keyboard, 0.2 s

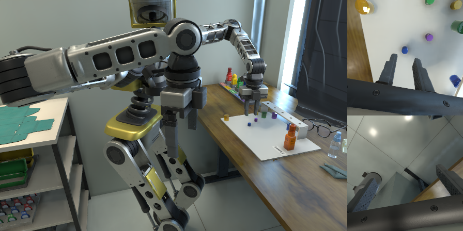R 12 282 471, 0 100 0, 38 0 92, 110. L 326 493 1016, 0 100 0, 100 0 5, 30. Base. Camera 569, -2 44 90, 100 3 0

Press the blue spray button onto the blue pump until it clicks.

L> f9 w1
